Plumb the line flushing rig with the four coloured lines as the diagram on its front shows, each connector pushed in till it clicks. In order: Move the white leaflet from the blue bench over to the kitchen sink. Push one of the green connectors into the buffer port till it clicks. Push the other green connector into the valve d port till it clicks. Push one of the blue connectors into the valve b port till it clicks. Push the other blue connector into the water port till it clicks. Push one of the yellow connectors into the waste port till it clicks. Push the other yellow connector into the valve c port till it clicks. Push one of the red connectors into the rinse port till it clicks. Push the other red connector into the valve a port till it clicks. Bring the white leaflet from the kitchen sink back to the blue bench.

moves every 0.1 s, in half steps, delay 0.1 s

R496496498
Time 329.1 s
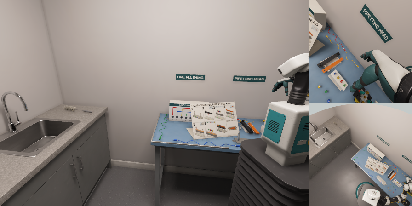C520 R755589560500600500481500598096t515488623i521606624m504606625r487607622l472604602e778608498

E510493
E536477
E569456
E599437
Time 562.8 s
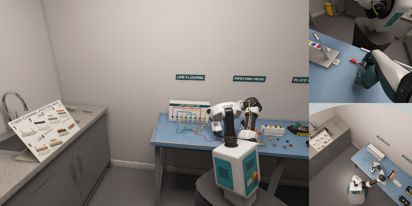C520 R639677535540592498482505402010t518529606i518565608m507543575r490540566l479539559e677602518

R497494484492512494500
R498496492
R498496494
hold
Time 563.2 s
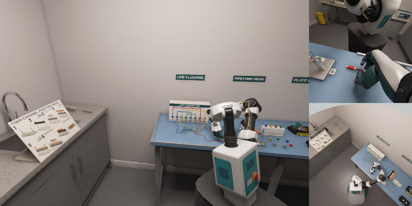C520 R639676531543589487472500404010t518529606i518565608m507543575r490540566l479539559e678604519

hold
hold
R506506494500496500500
R509514487500492500500
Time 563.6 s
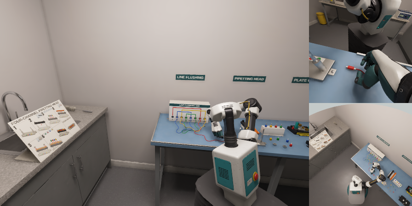C520 R639676530543589488472500404010t518529606i518565608m507543575r490540566l479539559e678603519

R515528481500488498500
R517536479500486498500
R513536481500488500500
R509530487500492500500
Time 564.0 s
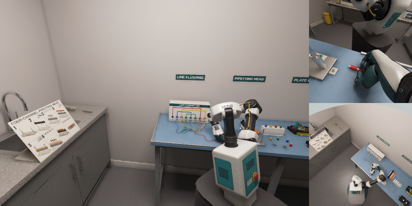C520 R642682527545589491481500402010t518529606i518565608m507543575r490540566l479539559e679606520

R504520494
R500510496
R500502496
hold
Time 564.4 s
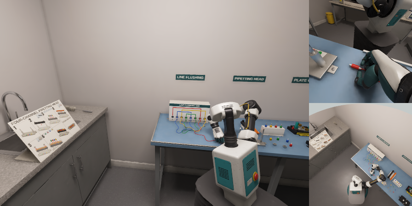C520 R643687526545589492483500401010t518529606i518564608m507543575r490540566l479539559e679608521

hold
Rt499505500i500495500
hold
Rt500504500
Rt500502500i501495500
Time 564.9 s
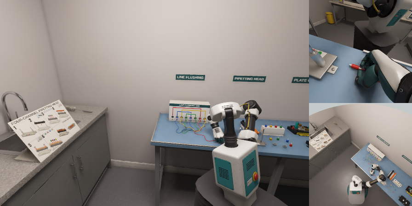C520 R643687526545589492483500401004t518533606i518560607m507543575r490540566l479539559e679608521

Rt500502501
Ri501496501
Rt499503501i500496501
Rt500499500i500499500
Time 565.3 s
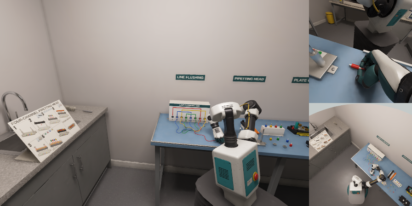C520 R643686526545589492483500401000t518534606i519556608m507543575r490540566l479539559e679608521

R500500498t500502498i500498498m500500498r500500498l500501499
Rt500505497i501495497m500500497r500500497l501500497
Rm500500497l501501497
Rm500500497r500500497
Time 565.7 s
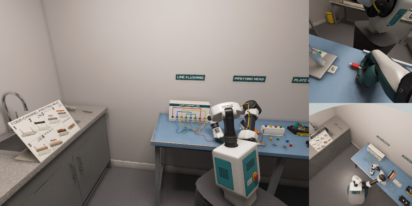C520 R643687527545589492483500401000t518536605i519553607m507543572r490540563l479539557e679608521

Rt500504499m500500497r500500497l501501498
Rm500500497l500500498
Rm500500497r500500497l500500498
R500496496m500500497l500500498
R500490496
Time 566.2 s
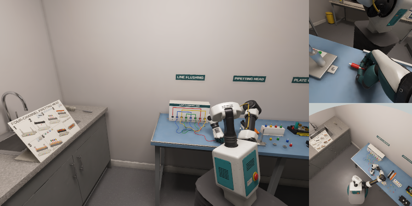C520 R643687527545589492483500401000t518536605i519553607m507544568r490540560l479540555e679608521

R500480498m500500497r500501498l500501498
R500464498t500502499i500498499m500501498
R502452502502498500500t500502500i500498500m500501500r499502500l500501500
R507440514508494504500l500500501
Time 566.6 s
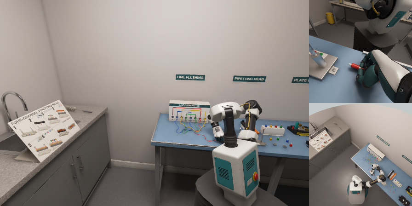C520 R643683527545589492483500401000t518536606i519553607m507544565r490541558l479541552e680607520

R512434527516488507500m500500502r500500502l500500502
R519430545527480509500t500503499
R523426561535474510500t500504498i501496498
R526424565539472510500
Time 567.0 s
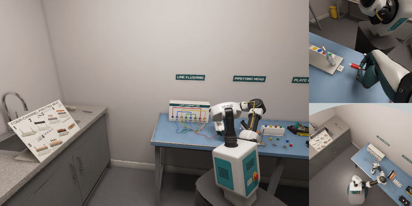C520 R645671533541591506491510401000t518536606i519554608m507544566r490541560l478541554e684603514

R527428557537474508500m500500499r500501499l501500499
R522442541528482504500t500505498i500495498m500500498r500501498l500500498
R513464523518490501500t501506497i501495497m500500497r500501497l500501498
R505480510t501505498l500501498
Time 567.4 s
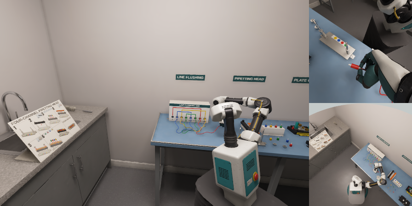C520 R650657546532589534506534406000t518536606i519553608m507544566r490542559l479541553e688598506

R500492502502498498500t500503498i500497498m500500499
Rt500503499i500498499m500500502r500500501l501499501
Rm500500503r500499502l501499502
Rr500499503l500499503
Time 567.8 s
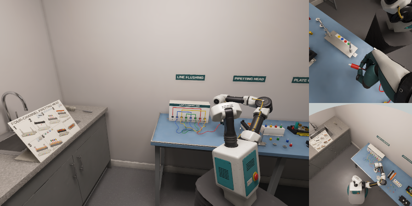C520 R651655548532587537509537407000t518536606i519553608m507544564r490542557l478541552e688597505

Rm500500502
R498496496 B500500501
B501499507
B504497519
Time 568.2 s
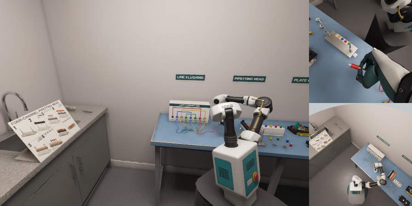C520 R651655548532587538509537407000t517536607i519553608m507544567r490541560l478540554e688596505

B507495533
B509493546
B511491557
B514490567
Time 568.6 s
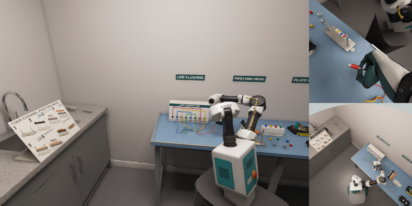C520 R639655553528587540517537408000t517536607i519553608m507544567r490541560l478540554e679596514

B515490572
B516490576
B516489578
B515489576
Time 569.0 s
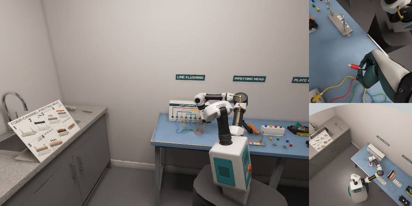C520 R610655563520587545535537414000t517536607i519553608m507544567r490541560l478540554e657596532

B514490569
B513491562
B510493552
B507495540
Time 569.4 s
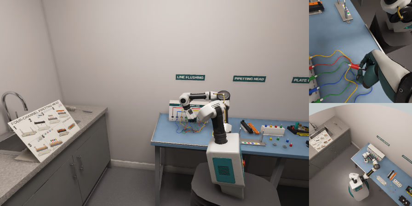C520 R579655566510587548552537423000t517536607i519553608m507544567r490541560l478540554e632596546

B505496527
B503498512
hold
hold
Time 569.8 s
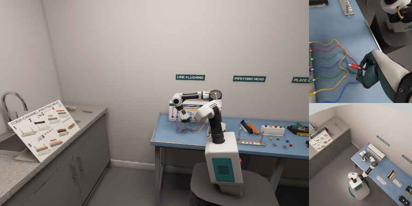C520 R566655565506587549559537428000t517536607i519553608m507544567r490541560l478540554e621596550

hold
hold
R497498501500498500500
R493500505499496502500
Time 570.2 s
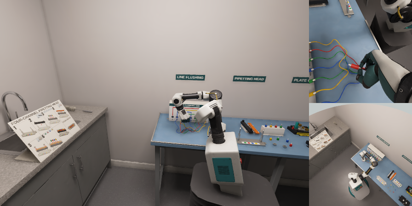C520 R566655565506587549558537428000t517536607i519553608m507544567r490541560l478540554e621596550

R483504518498490503500
R473508535497480505500
R458514559496468507500
R448520581497460510500
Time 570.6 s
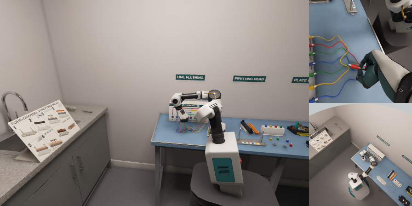C520 R563656569500588547563537432000t517536607i519553608m507544567r490541560l478540554e618596550

R444522595498452508500
R447522599500446507500i500496498
R455520597503448502500t501504498m500500499r499500499l501500499
R464520585505452499500t501505498i501495498r499501498
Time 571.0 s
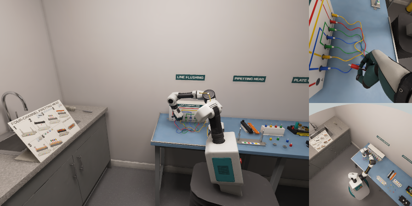C520 R549662590479589541582539458000t517536607i519553608m507544567r490541560l478540554e606597551

R474526568505462499500i501495497m500500497l500501498
R484532551505472499500t500506497r500501498
R494534534504484500500i501495497m500500497r500501498l500501498
R500534521503494499500m500501498r500501498
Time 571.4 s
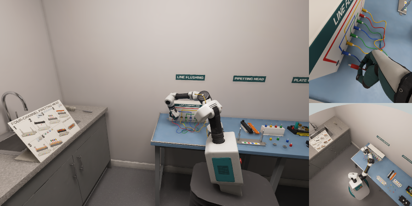C520 R544668603471588537590539479000t518536607i519553608m507544565r490542558l478541553e601599553

R502528508t501504498i501496498
R502520501t500503499i500497499m500500501r500500501l501499501
R501508498m500499503r500499502l501499502
R501502498m499499504r500499503
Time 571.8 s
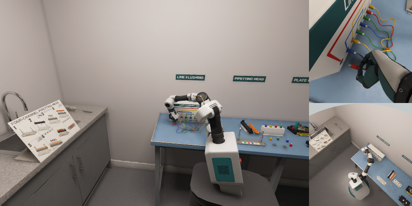C520 R544675606470588537591538482000t517536607i519553608m507545564r490543557l478541552e599602555

Rl500499502
hold
hold
R502498501
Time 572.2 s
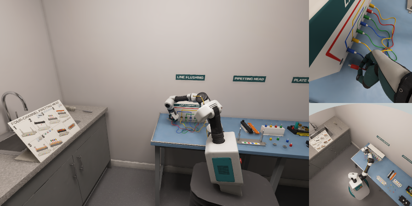C520 R544675607470588537590539482000t517536607i519553609m506544567r490542560l478540554e599602555

R503498506499502502500
R505498515498504503500
R507496520498504503500
R507496520498502503500
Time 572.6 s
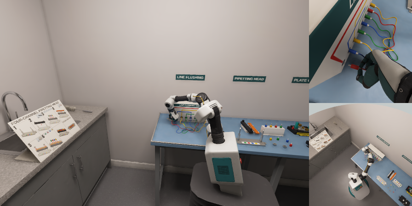C520 R544676609470588537590539480000t517536607i519553609m506544567r490542560l478540554e599603555

R504496516499502502500
R505498512
R502498508
R503496506503500499500t501504498m500500501
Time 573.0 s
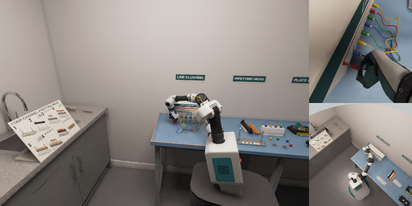C520 R545676613469588537589540478000t517536607i519553609m506544567r490542560l478540554e598605556

R502496504507502500500
R501496503514506499500i501496498
R501498503522508499500t501504498
R501498503520508498500t501505498i501495497m500501499r500500499l501501499
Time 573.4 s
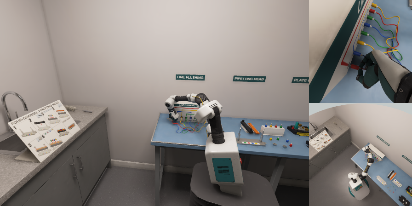C520 R545676613471586543589541478000t517536607i519553609m506544567r490542560l478540554e598605556

R501496503517506498500m500501498r500500498l501501498
Rt501506497i501494496m500500497r500501498
Rm500500497r500501498l500501498
Rr500501498
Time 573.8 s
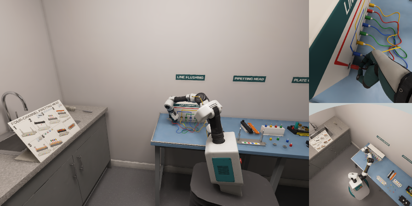C520 R545676614474582552589541479000t517537606i519553608m506544565r490542558l479541553e597603555

Rm500501498
R502496501
R501496503503502499500
R500496504505502499500
R500494512507500500500
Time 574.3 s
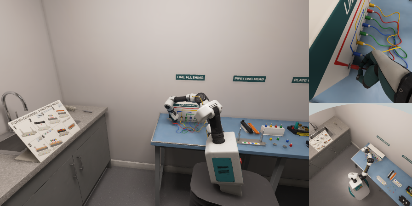C520 R545676614474581552589541479000t517537606i519554608m506545563r490543556l478542551e596603555

R502494517505500499500
R503494518504500500500
R503494518
hold
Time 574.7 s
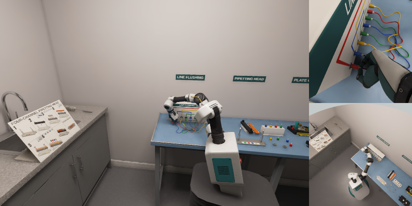C520 R545676616476580555589541479000t517538606i519554608m506545563r490543556l478542551e595604555

hold
R501494505
R500494500
R500494493
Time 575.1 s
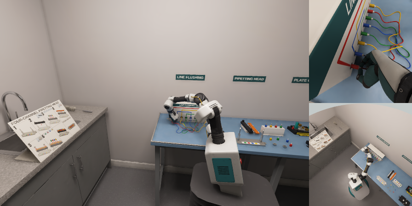C520 R545676616476580555589541479000t517538606i519554608m506545563r490543556l478542551e595603555

R500494488
hold
hold
hold
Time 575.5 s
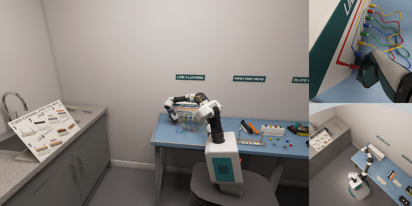C520 R545676616476580555589541479000t517537606i519553608m506545563r490543556l478542551e596603555

R500496493t501504498i501495498m500500501
Rt500501499i500501499m500500502r500499502l500500501
Rt500496500i499507500m500500506r500498506l501498505
Rt499495500i499508500m500499506r500498508l501498507
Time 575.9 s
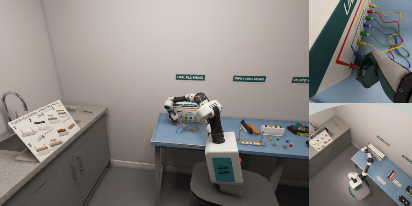C520 R544676615475580555589541480000t518537607i519554608m506545564r490542557l478542552e596603554

Ri499508500m500499505
Ri499506500m500500503r500499504l500499504
Rt500499500i499505500m500500502r500500502
Rm500500502
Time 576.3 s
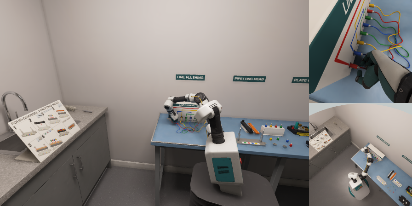C520 R544676615475580555589541480006t517532607i518562608m506544570r490540565l479539559e595603554

Rm500500502
Rm500500502
R502494497i500501500m500500502
R504488493
R505478484i500500499m500500502
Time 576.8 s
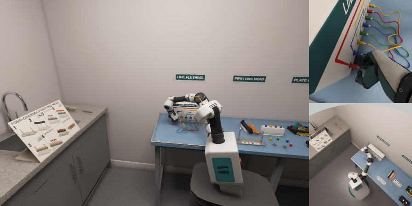C520 R544676615475580555589541480007t517532606i518564608m506544573r490540566l479539560e595603554

R503466474
R504460470i500499500
R503462471i500498501
R502474480
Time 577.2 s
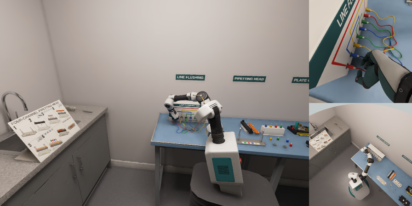C520 R545669610475580555589542480007t517532606i518564607m506544574r490540566l479539560e598600553

R502488489
hold
hold
hold
R500492488497496501500
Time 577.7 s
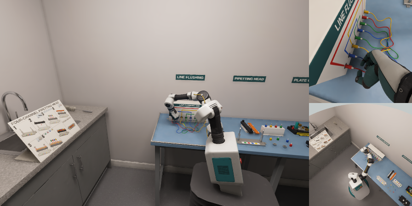C520 R545668608475580555589542480006t517532606i518562608m506544574r490540566l479539560e599598552

R497486477494488499500
R494478462488478500500
R493470449484468500500
R493464436478460501500
